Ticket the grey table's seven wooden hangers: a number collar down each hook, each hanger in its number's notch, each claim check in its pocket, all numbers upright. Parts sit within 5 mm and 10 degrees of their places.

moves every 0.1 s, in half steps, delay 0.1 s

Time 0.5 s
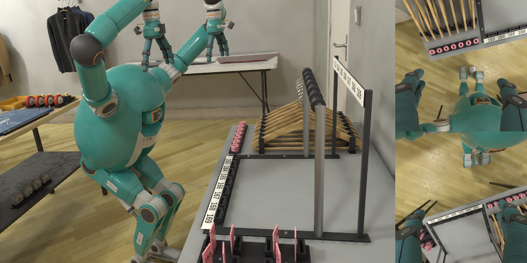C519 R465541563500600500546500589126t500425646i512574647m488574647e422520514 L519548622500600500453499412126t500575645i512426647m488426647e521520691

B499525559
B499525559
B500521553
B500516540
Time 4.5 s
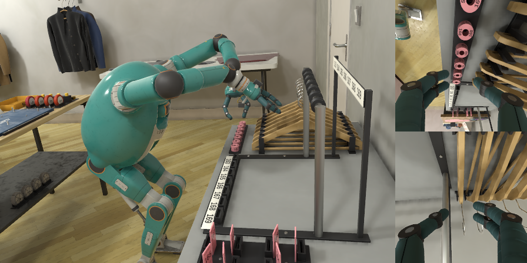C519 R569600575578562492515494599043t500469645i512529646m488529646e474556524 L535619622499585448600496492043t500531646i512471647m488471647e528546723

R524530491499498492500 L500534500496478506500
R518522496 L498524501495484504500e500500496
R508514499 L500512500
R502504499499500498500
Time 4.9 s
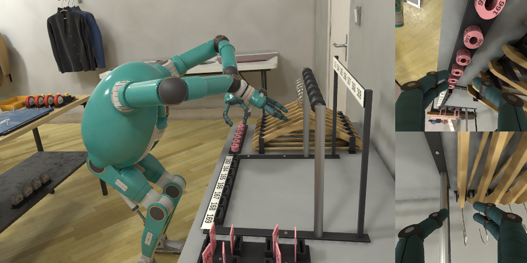C519 R574605574580559492514494599043t500469645i512529646m488529646e475560524 L535624622503584445600500504043t500531646i512471647m488471647e528547723

hold
hold
hold
hold
Rt500508500i500492500m500492500 L502516506t500499500i500501500m500501500
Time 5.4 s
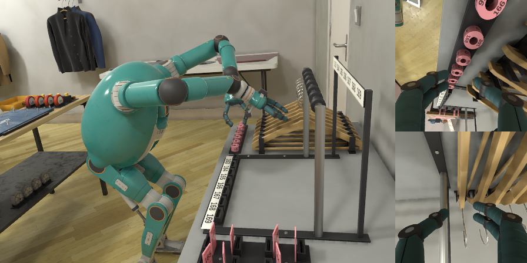C519 R573605574581558492514494599043t500469645i512529646m488529646e475560524 L535624622503584445600500504043t500531646i512471647m488470647e528547723

Rt500503500i500499500m500499500 L505532509
Rt500512497i500492498m500492498 L505544509
Rt500505500i500496500m500496500 L504546505
L501540502
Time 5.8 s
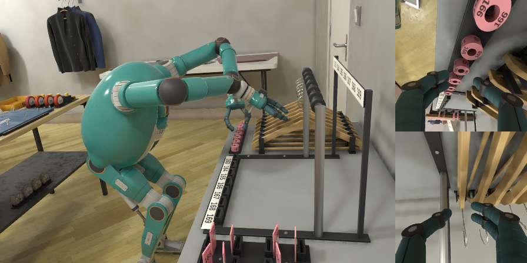C519 R573605574581558492514494599027t500478644i512523645m488523645e475560524 L536633623503584445600500504042t500530646i512471647m488471647e530552723

Rt500502501i500498501m500498501 L500528500
Rt500502501i500497501m500497501 L500516500
Rt500508498i500495499m500495499
Rt500517493i500487496m500487496
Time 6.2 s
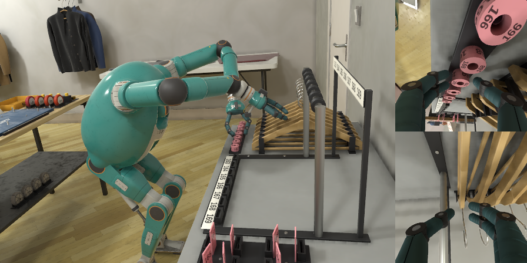C519 R573605574581558492514494599021t500481645i512520646m488520646e475560524 L536637623503584445600500504042t500530646i512471647m488471647e531554722

Rt500502499i500498499m500498499
Rt500494502i500502501m500502501 Lt500495500i500505500m500505500
R503502501
R505504502 Lt500495500i500505500m500505500
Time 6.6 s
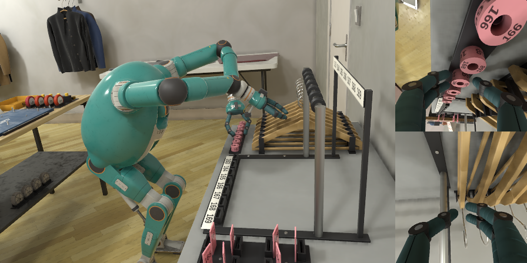C519 R574605574581558492514494599018t500483645i512517646m488517646e475560524 L536637623503584445600500504035t500527646i512474647m488474647e531554722

R505506502 Lt500495500i500505500m500505500
R505506502 Lt500495500i500505500m500505500
R505506502 Lt500493498i500506499m500506499
R505508502 Lt500484494i500512496m500512496
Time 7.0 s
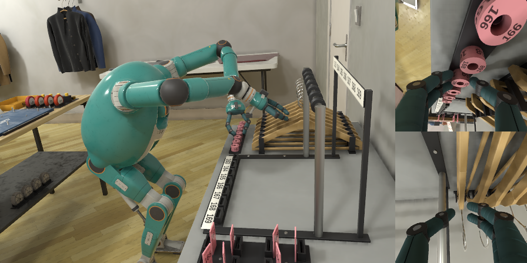C519 R575606575581558492514494599020t500481645i512518646m488518646e476561525 L536637623503584445600500504027t500523646i512479647m488479647e531554722

R505508502 Lt500479491i500516494m500516494
R505508502 L500496500t500483493i500513495m500514495
R505510502 L500476500i500513496
R507512502 L500454500501500502500t500484494i500512496e490474508
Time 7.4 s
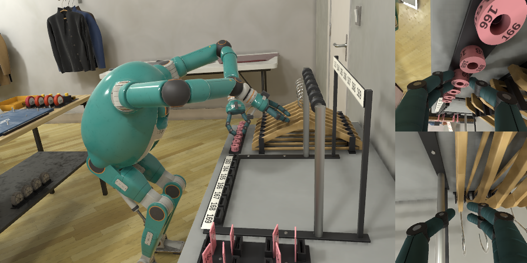C519 R576608575581559492514494599020t500481645i512518646m488518646e477562526 L536633623503584446600500504024t500521645i512480646m488479646e530553723

R507510502 L501434504500498506500e485468516
R507510502 L501426508500494513500t500485495e482472521
R507514502 L504440516502490523500
R506512500 L505458519500488530500
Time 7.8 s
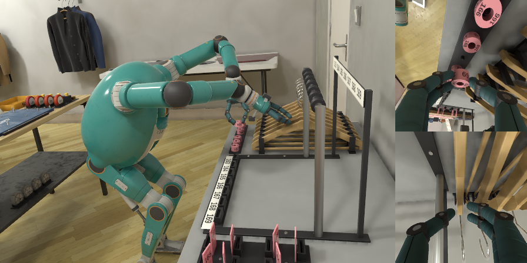C519 R578611575581559492514494599020t500481645i512518646m488518646e479564527 L536620626495584446599512510024t500521645i512480646m488480646e527547727

R506512500 L506468521500486534500
R508510499 L506470521500486534500i500511497m500512496
R506510498 L506468521502486533500t500485495
R506510498 L506468521502484533500t500486495
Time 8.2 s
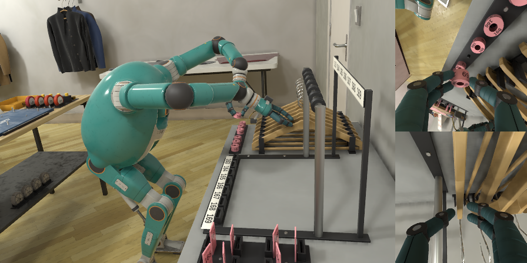C519 R579613575581559492514494599020t500481645i512518646m488518646e479565527 L537614630482582445592534519024t500521645i512480646m488479646e525549732

R506510498 L506466521502484533500
R504510499 L506466523500486534500
R504508499 L506464523500486534500t500487496i500510497m500511497
R504508500 L506460523502484533500
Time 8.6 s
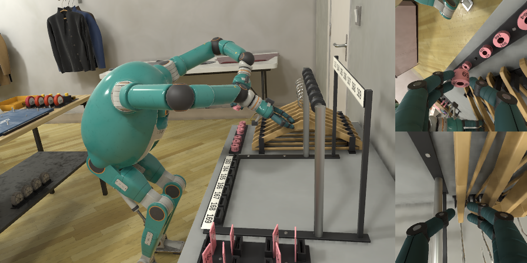C519 R580615575581558492514494599020t500481645i512518646m488518646e480567528 L538604636466574442575558531024t500521645i512480646m488479646e524551735

R504506500 L506458523502484533500
R504506499e504494505 L504458522502486533500i500509497m500510497
Re503498503 L504458522502486533500t500488496
R502502499 L505456524502486533500i500508497e492496512
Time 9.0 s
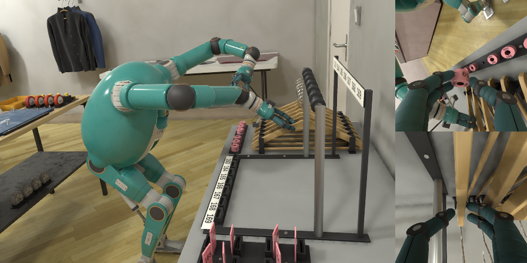C519 R581617575581559492514494599020t500481645i512518646m488518646e481566528 L539595641455565438554575539025t500521645i512480646m488479647e523551738

R502506499 L505454524502486533500t500489496m500509497
R502502499 L506450521499484532500
L505456524500484534500
L503452525502486533500
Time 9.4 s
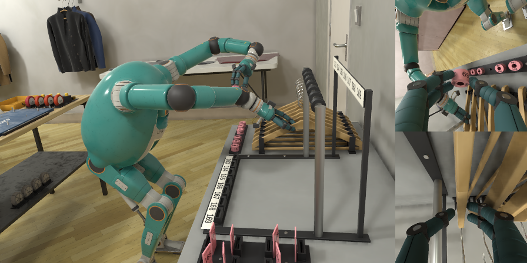C519 R581617575581559492514494599020t500481645i512518646m488518646e481567528 L540584646448552433528585544025t500521645i512480646m488479647e521550741

L505452524502486533500
L504454522501486532500
L503460520500488530500
L502466518500490523500
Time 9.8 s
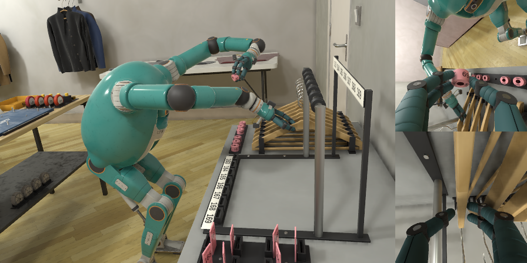C519 R581617575581558492514494599020t500481645i512518646m488518646e481567528 L540575650444542428506588546025t500521645i512480646m488479646e519550744

L502480510500494513500
L501492502500498504500
hold
L500502500
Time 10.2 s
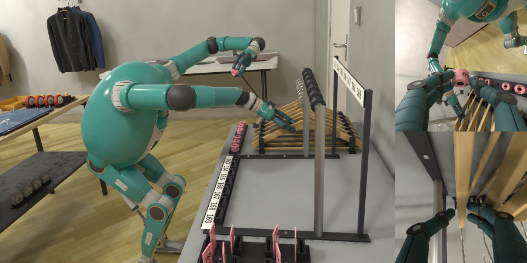C519 R581617575581558492514494599020t500481645i512518646m488518646e481567528 L541572652444538426499589546025t500521645i512480646m488479646e518550745

hold
hold
R503500501496506501500t500504500i500496500m500496500 L500494500498500507500
R503500501494510502500 L502488499497498514500
R501502502494510500500t500504500 L502486499497498520500
